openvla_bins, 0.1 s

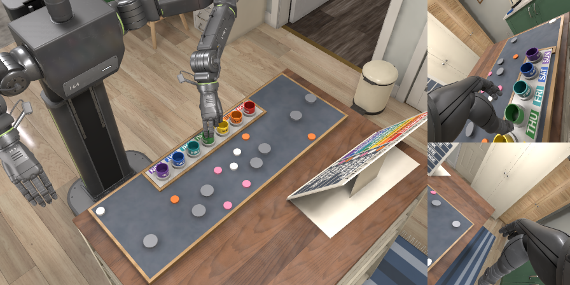R -385 91 963, 3 62 78, 67 57 -48, 81, tips 13 -10 103, 18 89 104, 3 90 105, -11 90 102, -24 88 86. L -19 -48 1331, 3 63 78, -13 -77 63, 51, tips 13 -8 105, 20 -71 106, 6 -71 106, -9 -33 55, -18 -33 50. Camera 1106, -3 -63 -78

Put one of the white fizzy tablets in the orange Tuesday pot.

128 128 128 128 128 128 255 128 128 128 128 128 128 128 128 128 128 128 128 128 128 128 128 128 128 128 128 128 165 128 132 128 126 124 128 127 138 121 128 128 128 128 128 128
